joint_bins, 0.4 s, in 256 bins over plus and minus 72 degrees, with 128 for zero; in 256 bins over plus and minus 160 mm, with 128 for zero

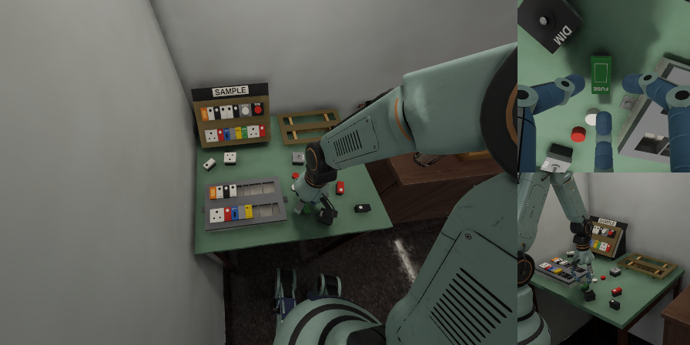R joints -18 13 133 -6 25 -70, 304 107 58, -1 0 -100, -6 100 0, 43, tips 0 -29 147, 25 14 146, -25 15 147. Torso joints 215. Base. Camera 42 219 666, 49 7 -87, 13 -99 0

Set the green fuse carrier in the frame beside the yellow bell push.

129 129 128 128 126 128 66 128 132 128 125 127 128 131 126 128 128 128 128 128
